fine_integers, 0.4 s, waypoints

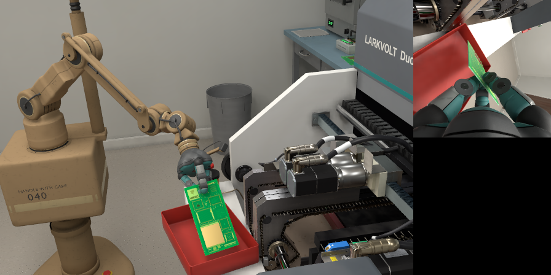R 629 539 181, 79 15 -60, 47 -78 42, 0, tips 0 -7 117, 10 6 120, -8 5 119. Camera 1712 446 844, -90 10 -42, 14 99 -7
62889,53888,18109,24932,9687,13144,0,0,-690,11718,1044,603,12002,-799,461,11870

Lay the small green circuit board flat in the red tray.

64152,54170,15479,24739,9881,13069,1173,0,1281,9846,-1535,-885,8919,1578,-926,8896
